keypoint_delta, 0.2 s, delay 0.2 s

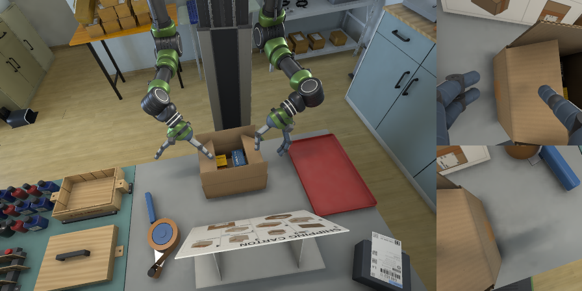R -202 676 463, -5 91 -42, -99 0 11, 126, tips 0 -104 126, 12 102 128, -12 102 129. L 117 664 479, -31 84 -44, -94 -33 3, 72, tips 0 45 146, 12 -44 147, -12 -44 147. Base. Camera 1611, -8 79 61, 99 11 0

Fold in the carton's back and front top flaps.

R543473480506509526504503497t500501500i500499499m500501499 L482443529522523508529464447t500501500i500500500m500500500 B500500500
